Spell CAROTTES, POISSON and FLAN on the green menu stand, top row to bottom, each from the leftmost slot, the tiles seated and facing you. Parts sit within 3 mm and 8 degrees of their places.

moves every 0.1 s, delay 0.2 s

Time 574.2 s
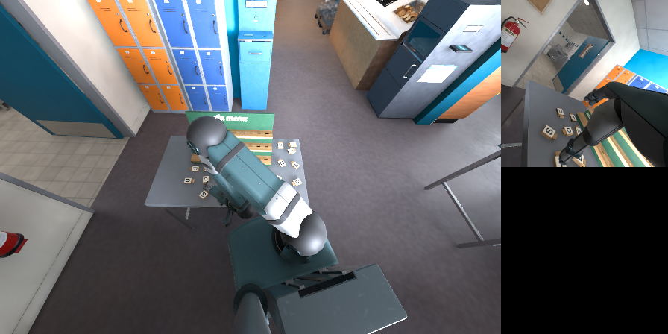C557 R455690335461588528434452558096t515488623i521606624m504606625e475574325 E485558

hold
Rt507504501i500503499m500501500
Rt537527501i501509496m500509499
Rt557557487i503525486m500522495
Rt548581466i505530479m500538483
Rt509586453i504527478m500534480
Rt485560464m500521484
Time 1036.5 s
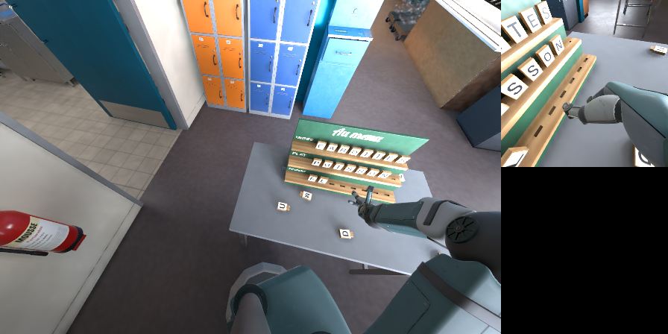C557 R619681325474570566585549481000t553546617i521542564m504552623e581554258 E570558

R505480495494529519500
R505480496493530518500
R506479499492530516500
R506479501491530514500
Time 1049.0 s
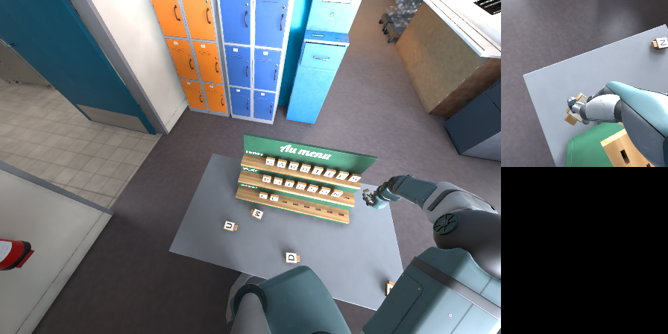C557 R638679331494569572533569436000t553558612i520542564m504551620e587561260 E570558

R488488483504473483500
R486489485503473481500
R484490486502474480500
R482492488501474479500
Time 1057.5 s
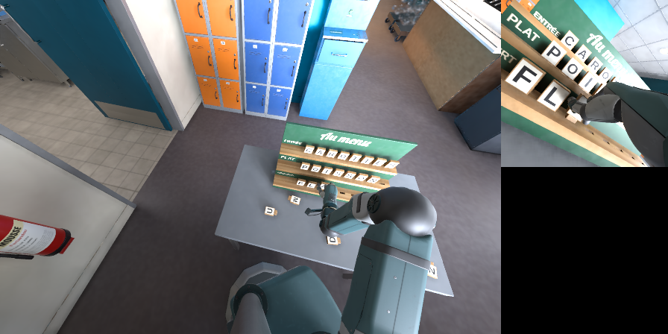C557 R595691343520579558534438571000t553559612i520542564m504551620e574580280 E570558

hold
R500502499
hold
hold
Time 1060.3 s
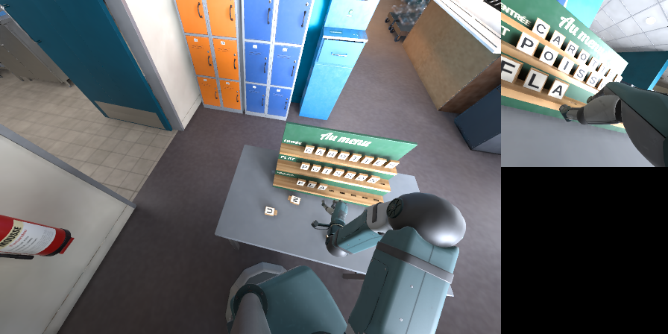C557 R601692318506584553568457560000t553539619i520542564m504552623e582573272 E570558

R517501458499523527500
R516501460500524527500
R515499462500525526500
R515498464501527525500
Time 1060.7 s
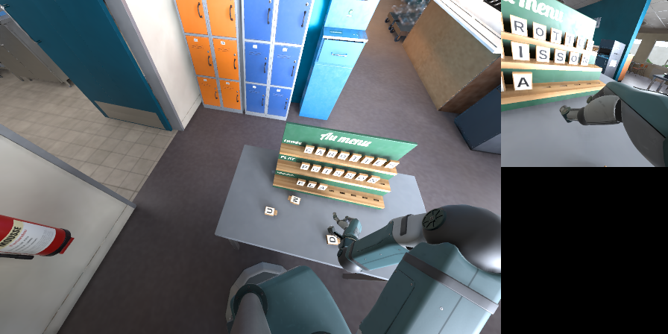C557 R606693301490584554594489533000t553539619i520542564m504552623e588566264 E570558

R515497467501528525500
R516497469501528524500
R517495472501529523500
R518494475501529521500
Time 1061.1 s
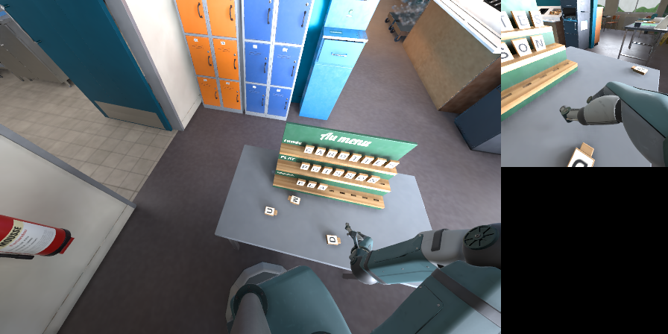C557 R611692288484577561597524495000t553539619i520542564m504552623e591558254 E570558

R520494478501530521500
R523493480500530520500
R525493482500530519500
R527493484500530517500
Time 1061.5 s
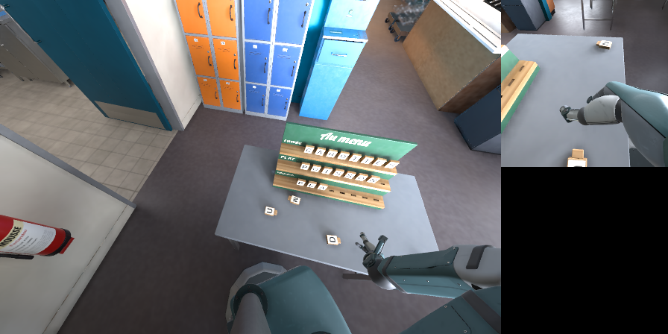C557 R619689280489572569575552458000t553539619i520542564m504552623e590551245 E570558

R530494485500531516500
R532494487499531516500
R534496487498531515500
R536497488498530514500
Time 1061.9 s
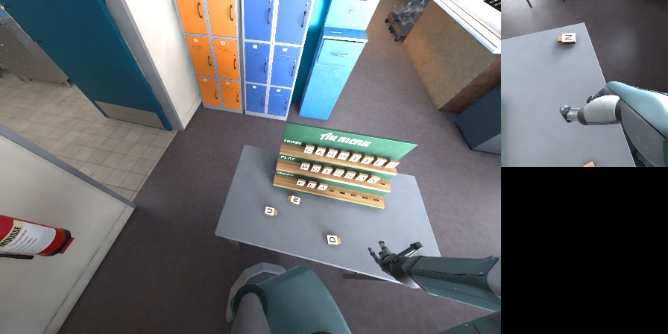C557 R630686274503570571536566433000t553539619i520542564m504552623e591548239 E570558

R538499488498530513500
R539501488497530512500
R538503489497528510500
R535504490497524509500
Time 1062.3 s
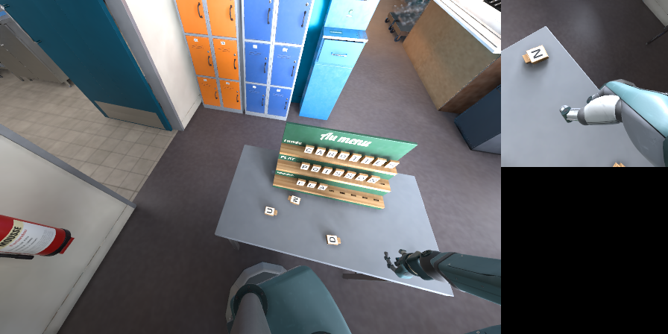C557 R646686269520575563491566425000t553539619i520542564m504552623e597551236 E570558

R527506492497519506500
R519508494498513504500
R509506498499507502500
R503502500
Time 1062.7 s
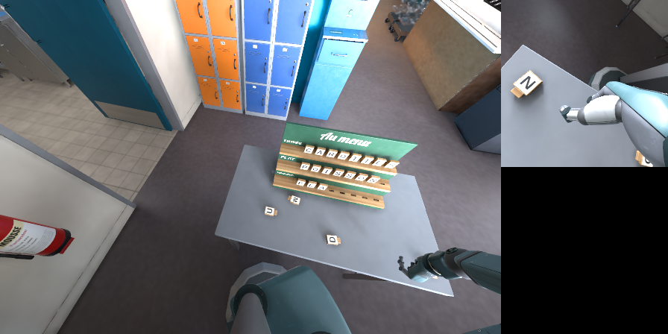C557 R658689265528579554463561429000t553539619i520542564m504552623e604558236 E570558

hold
hold
B504500500
B517500500
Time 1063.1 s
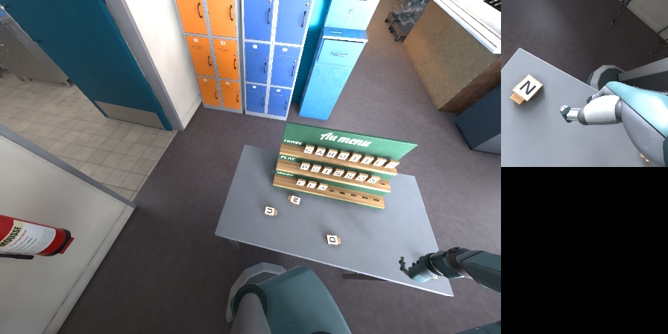C557 R659689265529580553461560430000t553539619i520542564m504552623e604559236 E570558

R501500500 B532500500
B541500500
B539500500
B526500500
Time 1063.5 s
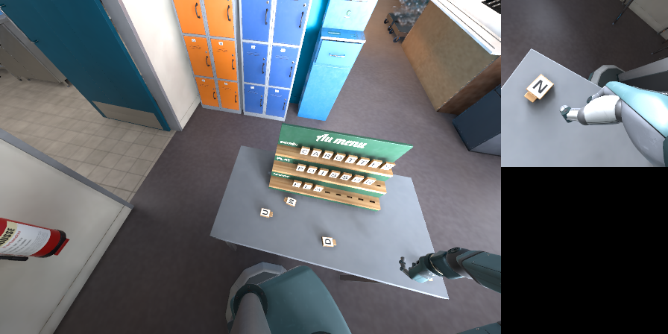C557 R659689265529580553462560430000t553539619i520542564m504552623e604559236 E570558

hold
hold
hold
hold
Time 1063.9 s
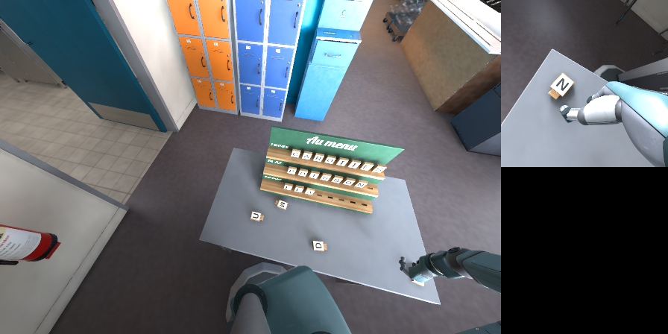C557 R659689265529580553462560430000t553539619i520542564m504552623e605559236 E570558

hold
hold
hold
hold
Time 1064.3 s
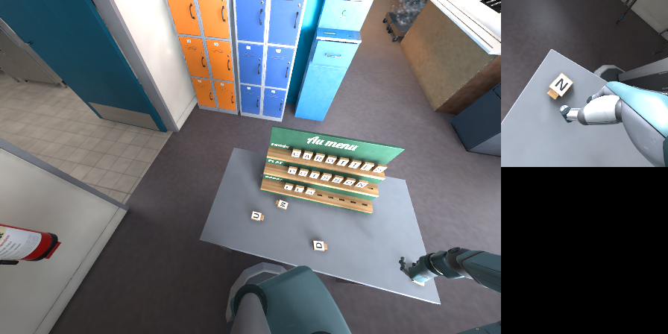C557 R659689265529580553462560430000t553539619i520542564m504552623e604559236 E570558

hold
hold
Rt498504500m500492494
Rt503506497
Rt504506497m501493495
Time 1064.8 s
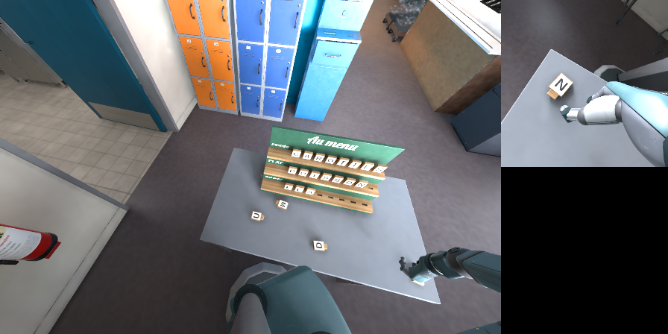C557 R659689265529580553462560430000t553539619i520542564m504552623e604559236 E570558

Rt504504497m501496495
Rt503503498
Rt503503498m500498496
Rt503503498
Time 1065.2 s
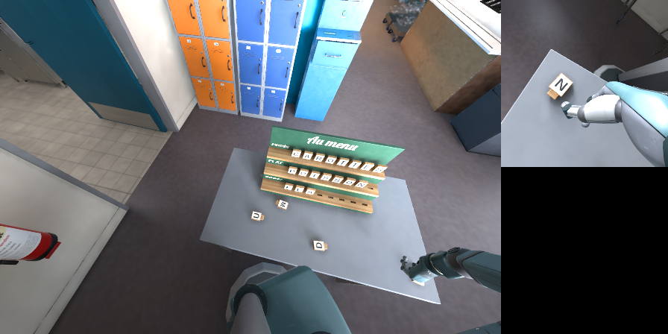C557 R659689265529580553462560430000t556545616i520542564m505543615e604559236 E570558

Rt503502498
Rt503501498
Rt503501498
Rt503501498
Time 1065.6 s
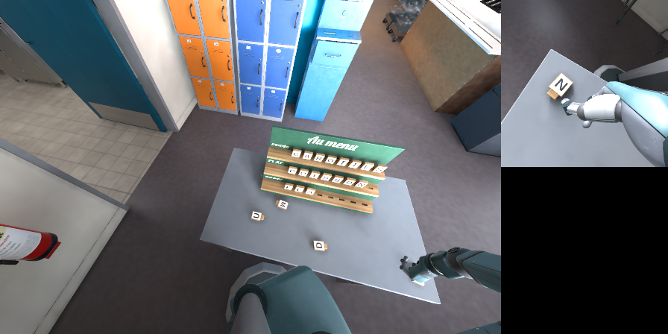C557 R659689265529580553462560430000t561549613i520542564m505541612e604559236 E570558

Rt503502498
Rt500499500
Rt504498498
Rt504498498
hold
Rt503501498
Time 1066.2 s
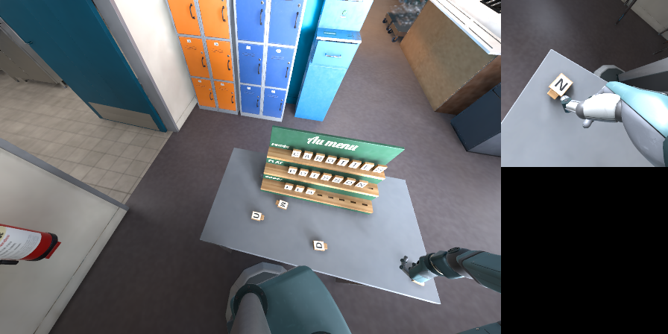C557 R659689265529580553462560430000t567548610i520542564m505541612e604559236 E570558

hold
hold
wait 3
R506501493500499500500t501496500
R513503486
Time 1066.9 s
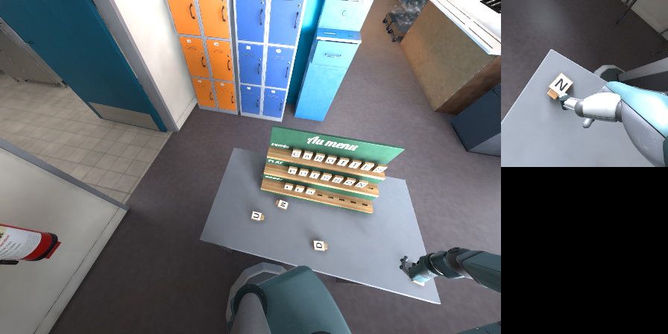C557 R659689265529580553462560430000t570549608i520542564m505541612e604559236 E570558

R518506480500498500500t501497500
R519509479500497500500t501500500
R517513482t500501500
R513516486500498500500t501500500
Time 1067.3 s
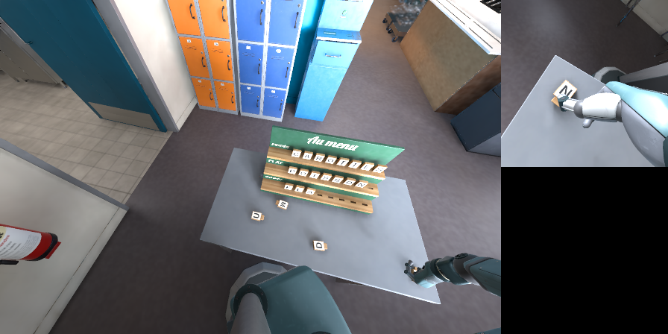C557 R665691259528580553463560429000t571545608i520542564m505541612e609562232 E570558

R507518492
R503517497t501499500
R500513500t501499500
R499509500
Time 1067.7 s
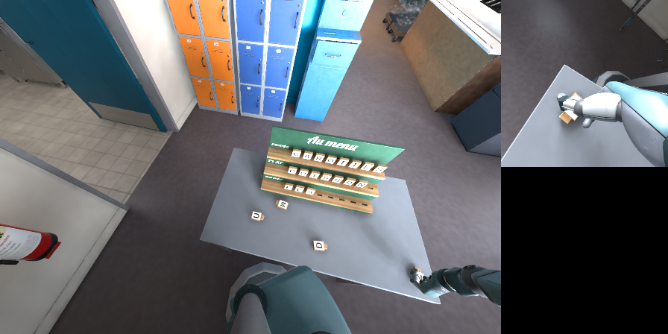C557 R669698254526580554465560428000t572545608i520542564m505541612e613568231 E570558

R501506499t500499500
R502504499t500499500
R502503499500501500500
R502502499
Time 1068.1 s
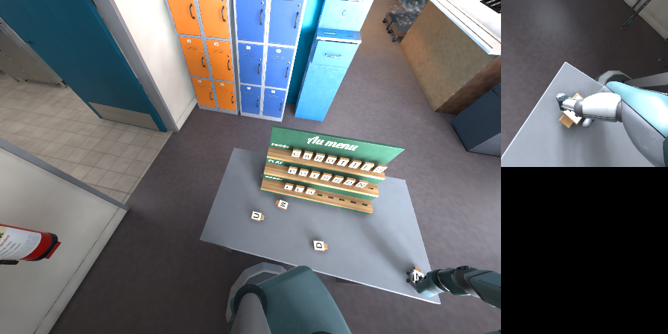C557 R669701254526580554465560428000t572545608i520542564m505541612e614570231 E570558

R501502499
hold
R500502500m500501500
Rm499502501
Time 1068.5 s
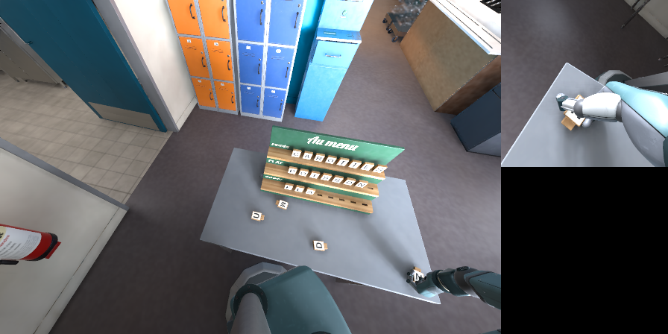C557 R670702253527580554464560429000t572544607i520542564m505540611e615571231 E570558

Rm499503502
Ri500500499m499504503
Rt491507503m499504504
hold
Rt491508502m499505504
Rt492508501
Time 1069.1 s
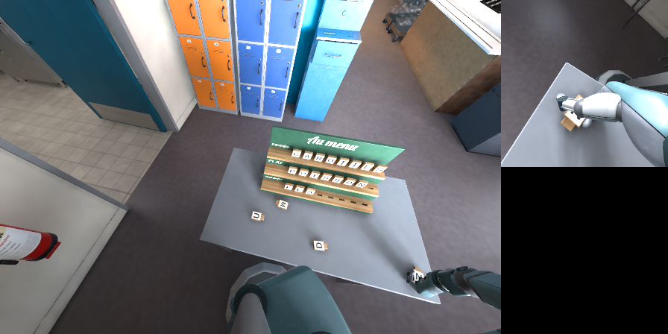C557 R670702253527580554464560429000t568547609i520542563m505540611e615571231 E570558

Rt491508501i500500501
Rt492506501m499504503
Rt492506500
Rt492507500m500503501
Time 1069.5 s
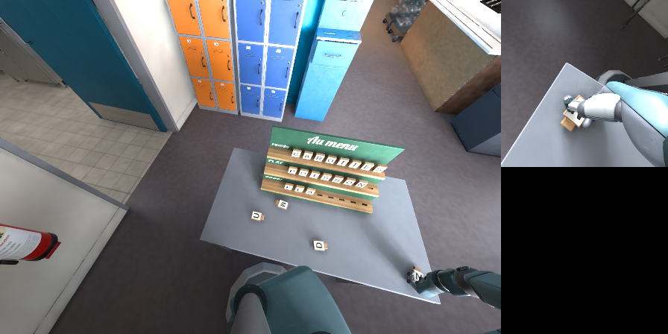C557 R670702253527580554464560429000t558555612i520542563m505541612e615571231 E570558

Rt492508499
Rt492508499m500501499
Rt494506499
hold
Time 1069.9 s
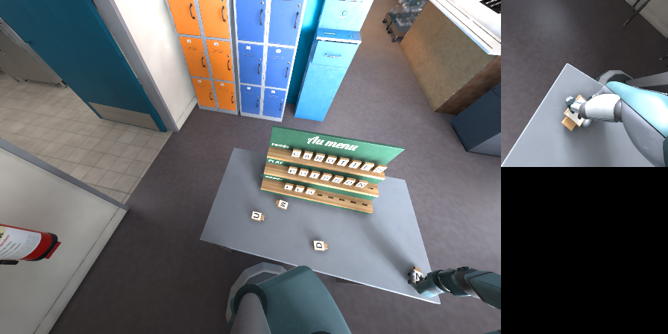C557 R671702253527580554465561429000t556556613i520542564m505543612e615570231 E570558

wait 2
R499501500
R499498500t496504499
R499494500
R499490500t496502500m500499500
R500487500
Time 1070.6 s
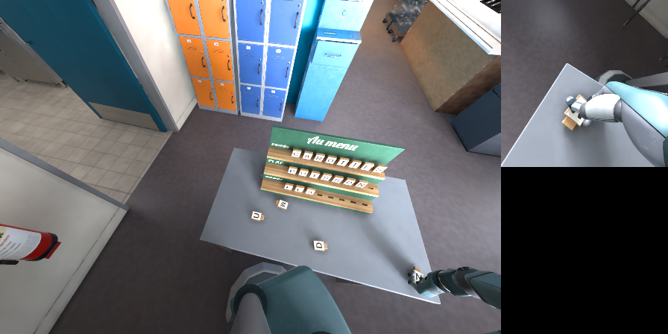C557 R670701253527580554464560429000t555558612i520542564m505544612e614569231 E570558

R501486500
R500491500
Rt497503500
hold
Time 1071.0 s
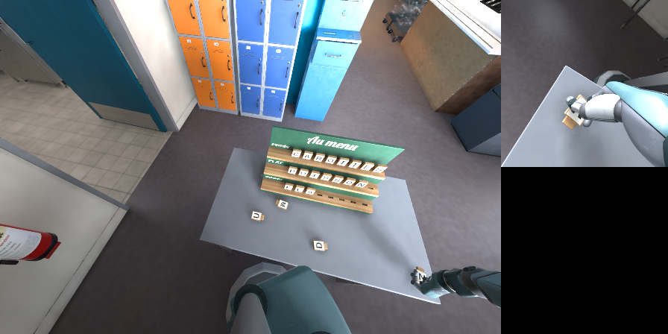C557 R670696253527580554464560429000t555558612i520542564m505544613e612566230 E570558

hold
Rt492503500m499505503
hold
Rm499505503
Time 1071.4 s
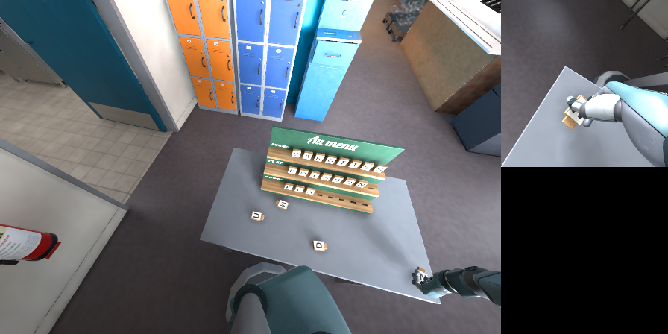C557 R670696253527580554464560429000t555558612i520542564m505544613e612566230 E570558

Rt493502500m500503503
Rt494502501m500500501
Rt496502500m501497500
hold
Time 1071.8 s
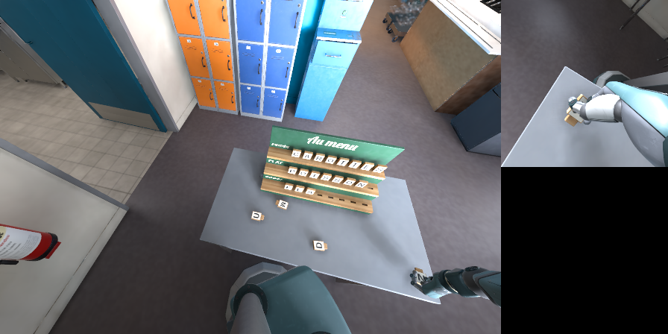C557 R670696253527580554464560429000t551560612i520542564m503553619e612566230 E570558

hold
hold
R498493502500497499500
R494487505501493497500
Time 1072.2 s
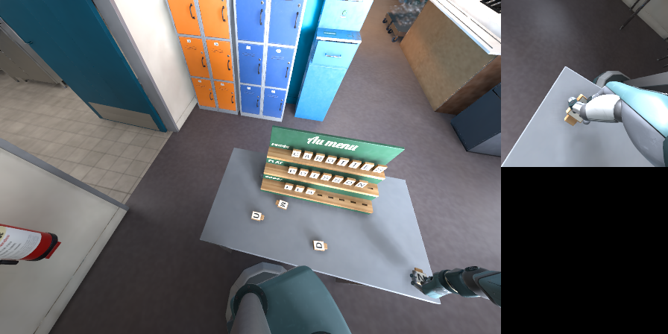C557 R670696253527580554464560429000t552559612i520542564m504552619e612566230 E570558

R487484510502486494500
R481486515502480492500
R477488519502475490500
R475490522502472488500
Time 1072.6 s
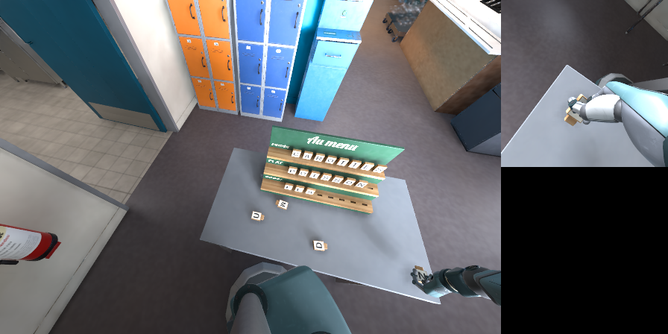C557 R666691257524577559478563426000t552559612i520542564m504552619e607559231 E570558

R473491523501470487500
R473492524501469486500
R473493525500469486500
R473493527499469485500
